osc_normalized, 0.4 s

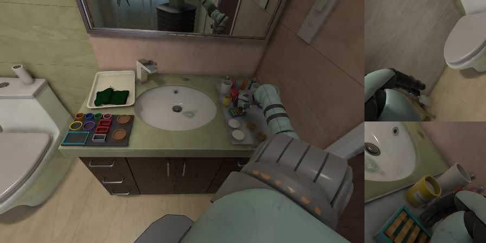R 273 -725 37, 0 -1 -100, 88 -48 1, 48, tips 13 9 105, 18 69 105, 3 69 105. L 399 327 138, 0 0 -100, -87 -50 0, 81, tips 13 10 103, 18 -89 104, 3 -90 105. Base. Head -46 45. Camera 95 -60 600, 42 -51 -75, -72 -69 7

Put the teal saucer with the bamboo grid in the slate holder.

[0.000, -0.001, 0.046, 0.000, 0.000, 0.000, -0.49, 0.000, -0.042, 0.000, 0.000, 0.041, 0.000, 0.000, 0.041, 0.000, 0.000, 0.000, 0.000, 0.000, 0.000, 0.000, -1.00, 0.000, 0.000, 0.000, 0.000, 0.000, 0.000, 0.000, 0.000, 0.000, 0.000, 0.000, 0.000, 0.000, 0.000]
